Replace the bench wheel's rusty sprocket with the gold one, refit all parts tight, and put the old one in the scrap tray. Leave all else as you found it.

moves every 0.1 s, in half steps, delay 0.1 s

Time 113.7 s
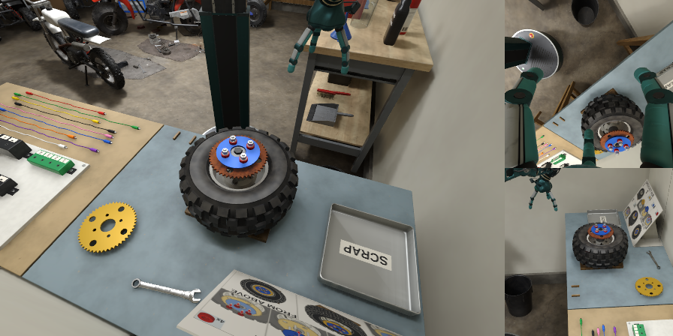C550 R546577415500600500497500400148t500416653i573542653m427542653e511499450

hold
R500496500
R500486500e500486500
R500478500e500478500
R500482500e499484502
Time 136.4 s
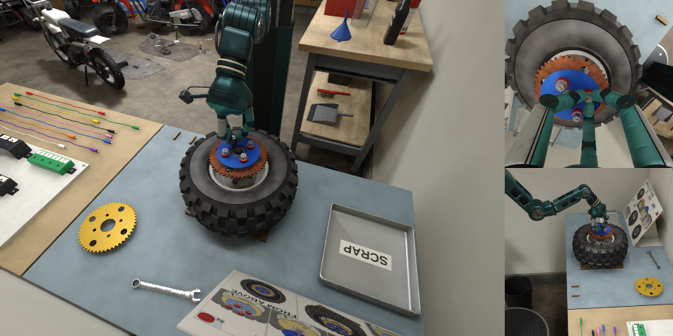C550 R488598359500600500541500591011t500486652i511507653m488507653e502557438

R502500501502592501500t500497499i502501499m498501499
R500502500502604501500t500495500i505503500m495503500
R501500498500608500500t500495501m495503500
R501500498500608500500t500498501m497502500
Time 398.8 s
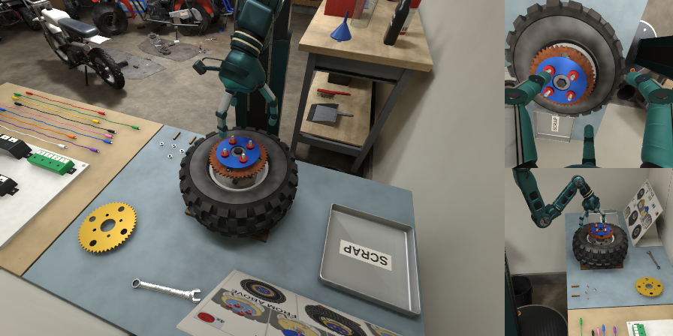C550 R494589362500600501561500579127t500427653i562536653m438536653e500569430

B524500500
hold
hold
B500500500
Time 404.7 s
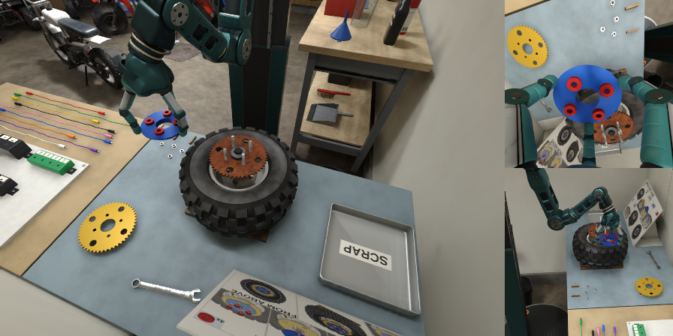C550 R445588361500600500591500541104t500438653i550529653m448530652e486568417

R416510515500530500500m521486498
R422522515499530502500m521486498
R430536514500530503500m521486499
R443554512500518503500m521486498
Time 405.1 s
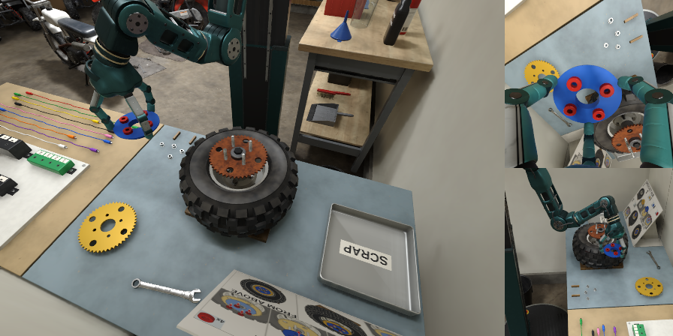C550 R427592364501600500598499519104t500438653i550529653m448530652e479566414

R458570509m521486498
R475580505m521486498
R489586504m521486498
R497588500499500502500m521486498
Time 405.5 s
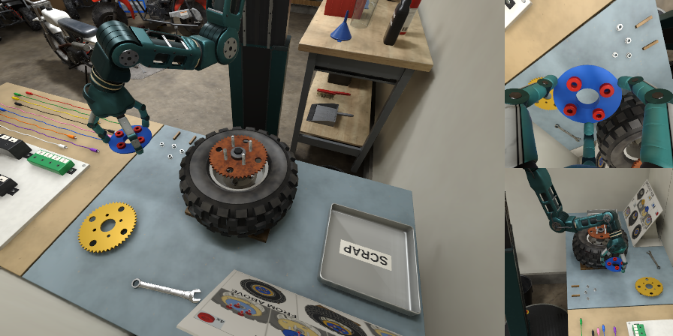C550 R418608366500600500599500514104t500438653i550529653m448530652e477566416

R501588498m521486498
R504588498m521486498
R503588500m521486498
R503580500m521486498
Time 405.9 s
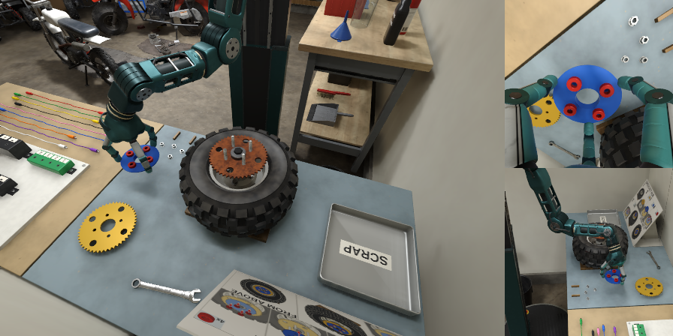C550 R418628366500600500599500514104t500438653i550529653m448530652e478567418

R503566500m521486498
R503548500m521486498
R501534498m521485498
R501526498m521485498
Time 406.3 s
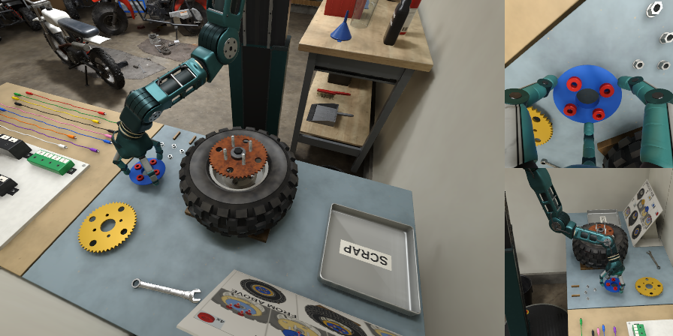C550 R418642366500600500599500514104t500438653i550529653m448530652e477566417

R502524501m521485498
R502520501m521485498
R500514500m521485498
R500508500m521485498
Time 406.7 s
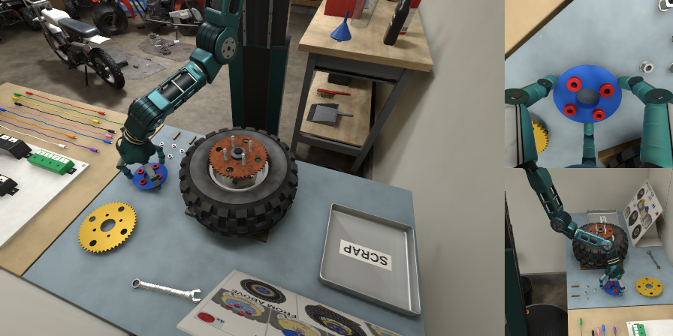C550 R418647366500600500599500514104t500438653i550529653m448530652e476566415

R500504500m521485498
Rm521485498
Rm521485498
Rm521485498
Rm521485498
R500500500t500512500i484491499m516489499
R500502500t500504500i495497500m505496500
Rt500499500i501500500m499500500
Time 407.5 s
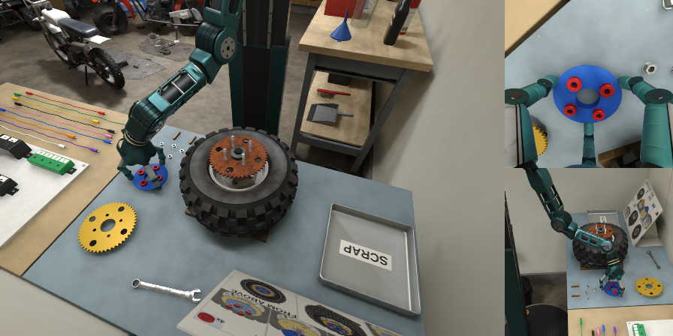C550 R418648366500600500599500514104t500438653i550529653m448530652e476565414

Rt500499500
R500500500t500498500i501501500m499501500
R500498500t500498500i502501500m498501500
R500496500t500495500i506503500m495503500
R500484500t500491500i510506500m491505500
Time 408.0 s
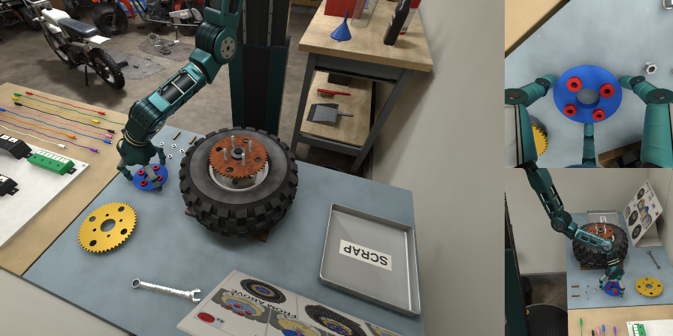C550 R418648365500600499599500514109t500435652i553530652m446531652e476565414

R500470500t500491500i513508500m488507500
R500452500t500485500i515508500m486508500
R502436501t500486498i515509497m485509497
R502418501t500485495i512507495m488507495
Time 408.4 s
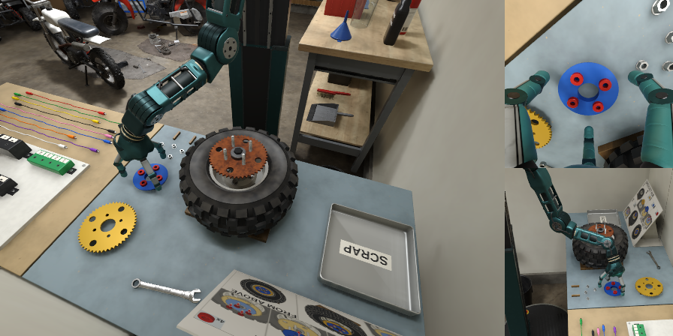C550 R418641365500600499599501514139t500422653i568539653m432539653e477566416

R500404500t500492496
R500398500t500495497
R501398498
R508398497
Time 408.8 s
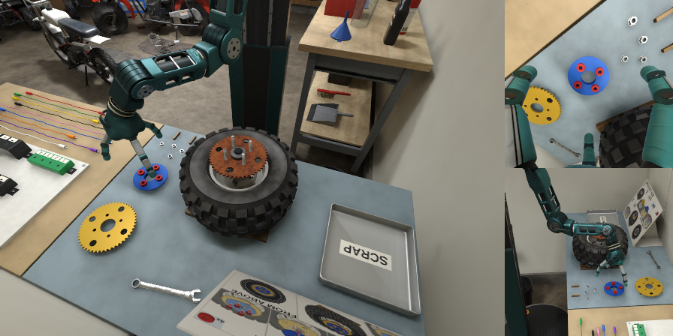C550 R418621366499600499599501514148t500409648i579546648m421546648e479567419

R518398497
R536406494
R552420489501496498500
R564438486501482498500
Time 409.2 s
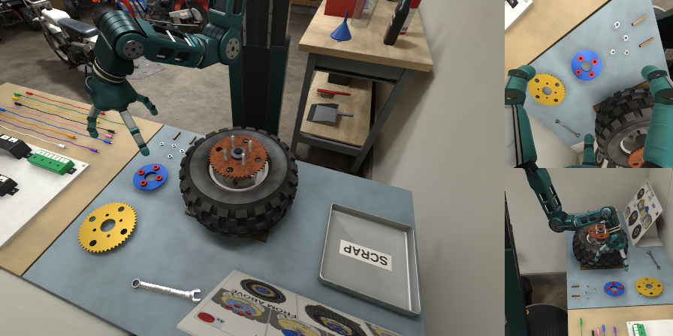C550 R423599365499600499599501514148t500408647i579546648m420546648e479567416

R571456484501470498500
R582474483501466498500
R592484481501464498500
R598492481501466498500
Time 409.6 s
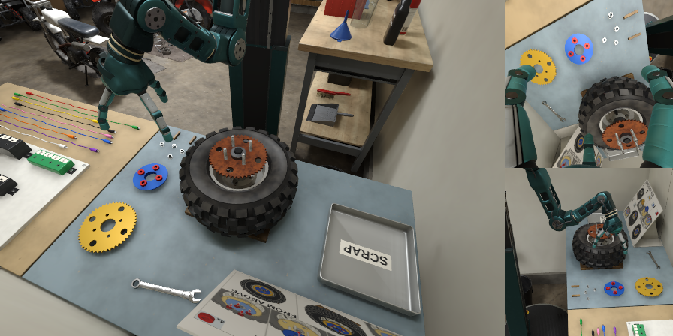C550 R438589362499600499595501532148t500408647i579546648m420546648e483567416

R601500481501468498500
R602502479501470498500
R602502479498470499500
R602502479498470499500
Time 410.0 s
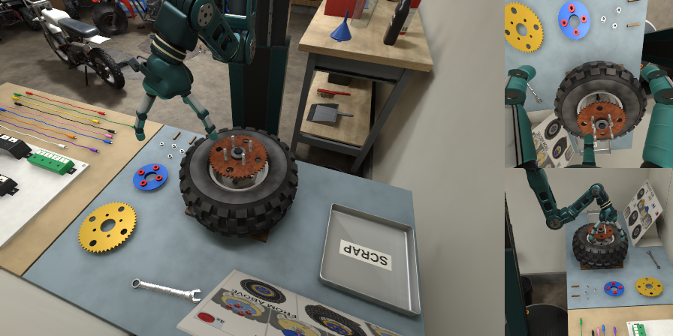C550 R461588357499600500583501555148t500408647i579546648m420546648e491569419

R601504481501470498500
R592502481501472498500
R580502484500476497500
R557502488500482497500
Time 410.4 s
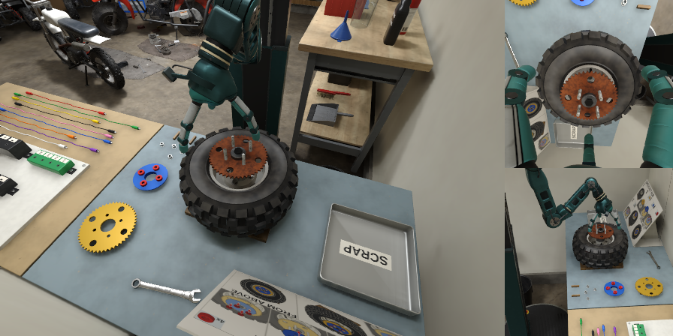C550 R482588353499600500569501573148t500408647i579546648m420546648e496569420

R533500492498490499500
R517500496498496499500
R507500498
R503500500501498498500
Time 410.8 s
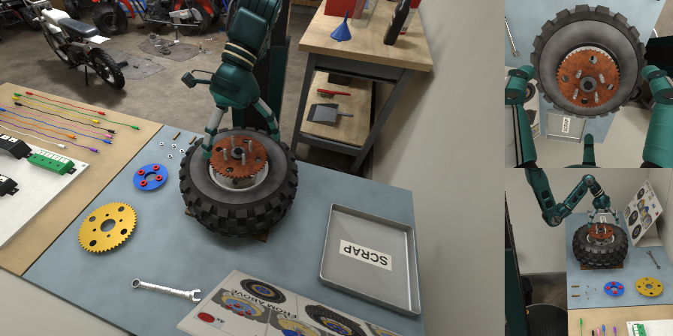C550 R491589351499600499562501579148t500408647i579546648m420546648e498569419

hold
hold
hold
hold
R498514499
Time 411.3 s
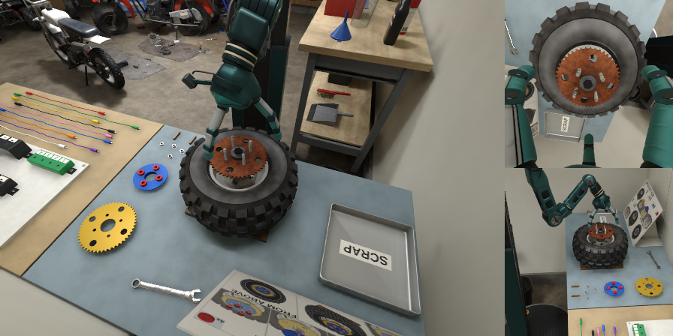C550 R492589351500600500561500579148t500408647i579546648m420546648e498569419

R498530499
R498546499
R498554499
R498552499
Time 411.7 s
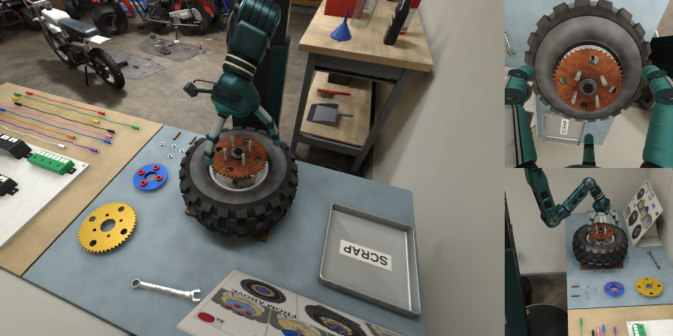C550 R492595351500600500561500579148t500408647i579546648m420546648e497570422

R498544499
R500534500
R500524500
R500514500
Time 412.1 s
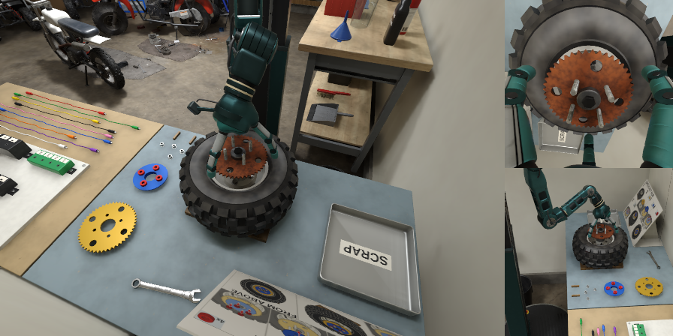C550 R491605351500600500561500579148t500408647i579546648m420546648e497570426

R500506500
hold
hold
R500500500t500504503i499499501m501499501
Rt500506504i497498503m503498503
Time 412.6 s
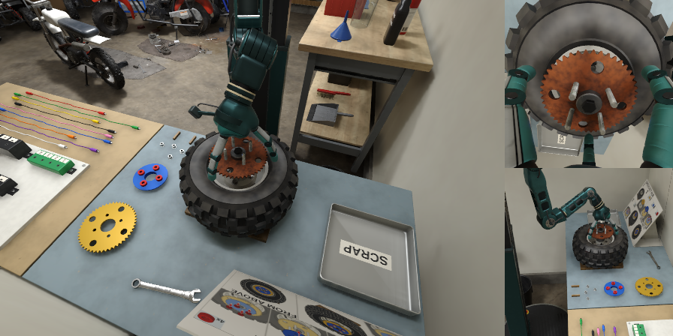C550 R491607351500600500561500579148t500408647i579546648m420546648e497570427

hold
Rt500504502i496498503m504497503
Ri494497503m506497503
Rt500502501i494497502m506496502
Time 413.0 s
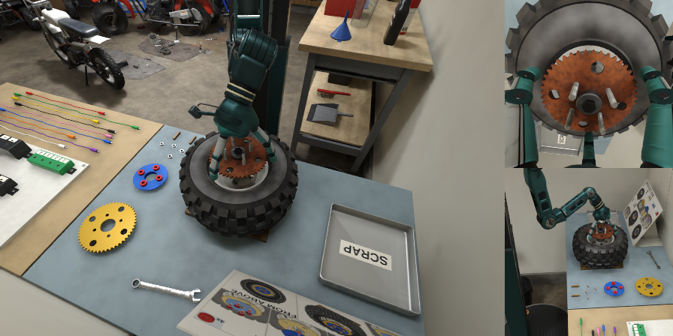C550 R491607351500600500561500579148t500414651i577544651m423544651e497570427

Rt500502501i495497501m505497501
Rt500503500i495497500m504497500
Rt500504500i496498500m501500500
Rt500504500i501500500
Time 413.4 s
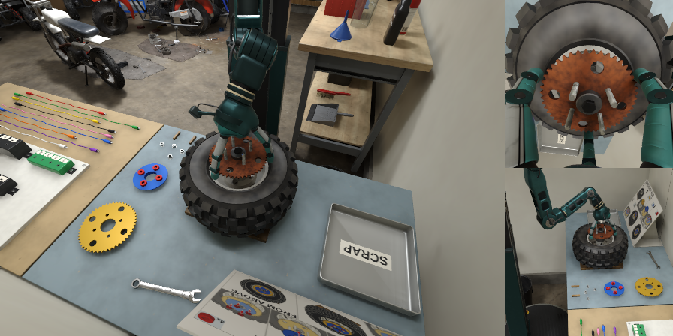C550 R492607351500600500561500579147t500417652i570540652m429541652e497571427

Rt500504501i494496502m507496502
Rt500512504i480489505m521488505
Rt500522505i467481504m533481505
Rt500525504i464480503m536480503
Ri465480503m535480504
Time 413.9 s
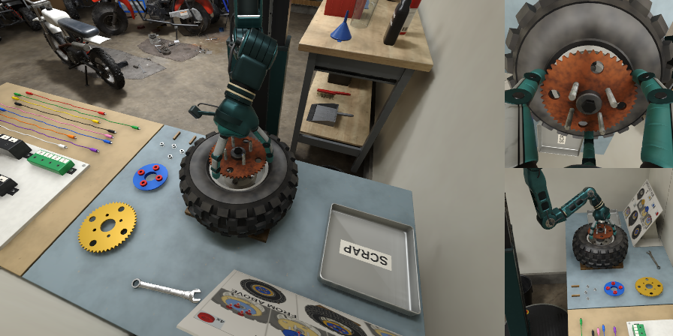C550 R491607351500600500561500579142t500420653i568539653m431540652e497570427

Rt500524504m536480504
Rm535480504
Ri465481503
hold
R500498500
R500488500
R500476500
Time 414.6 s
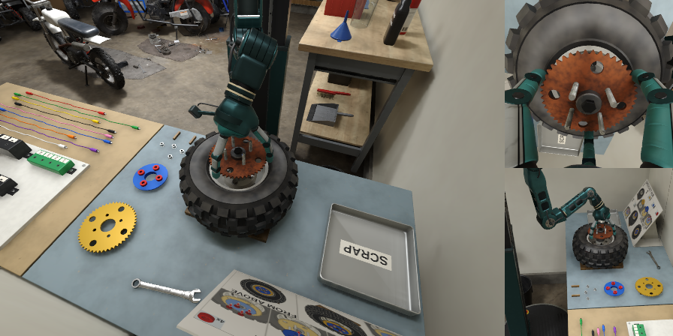C550 R491606351500600500561500579142t500420653i568539653m431540652e497571427

R501466498
R500464500
R500460500
R500460500
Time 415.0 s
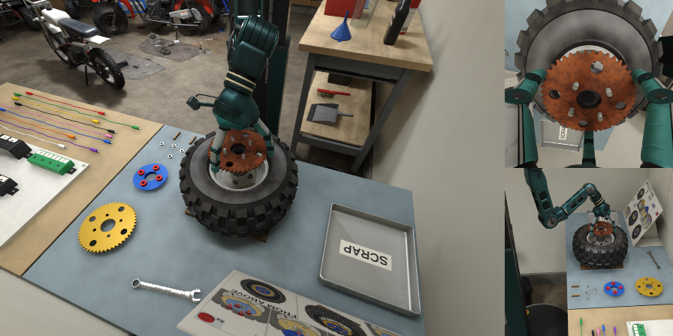C550 R491600351500600500561500579142t500420653i568539653m431540652e497570425

R500462500
R501462498i465481503m536481504
R510458495500498500500i465481503m536481504
R525460490500496500500i465481503m536481504
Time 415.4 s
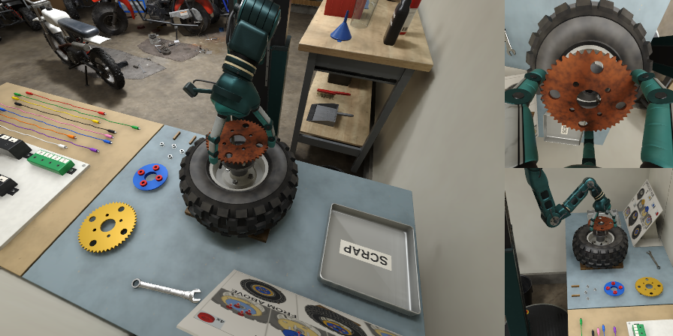C550 R492592350500600500561500579142t500420653i568539653m431540652e498569421

R548472475500488500500i465482503m536481504
R569488462500480500500i465482503m536481504
R584496454500478500500i465482503m536481504
R592498450500478500500i465482503m536481504
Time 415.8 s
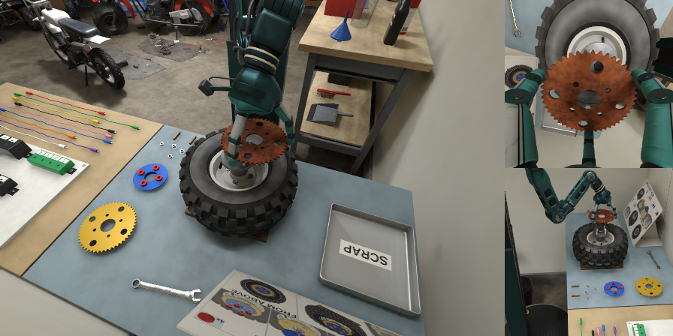C550 R504587344500600500552500585142t500420653i568539653m431540652e501568414

R594498449498476499500i465482503m536481504
R592496450498476499500i465482503m536481504
R591494452498476499500i465482503m536481504
R590496450498476499500i465482503m536481504
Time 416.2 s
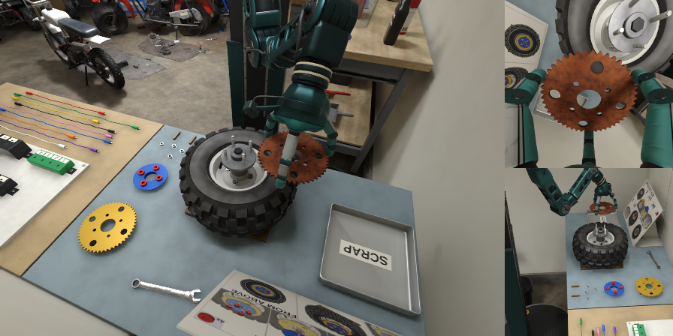C550 R525588333499600500536500593142t500420653i568539653m431540652e509563404

R591496449498478499500i465482503m536481504
R592496450498478499500i465482503m536481504
R592496450498476499500i465482503m536481504
R591496449498476499500i465482503m536481504
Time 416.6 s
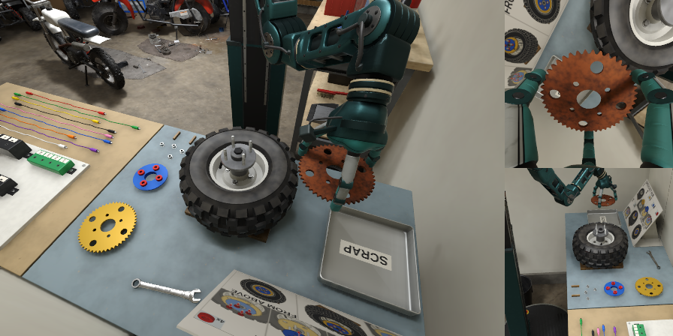C550 R545588321499600500519500598142t500420653i568539653m431540652e519556394

R591494449498476499500i464482503m536481504
R590494450500476497500i464482503m536481504
R581494454498480499500i464483503m536481504
R572494459497482497500i465483503m536481504
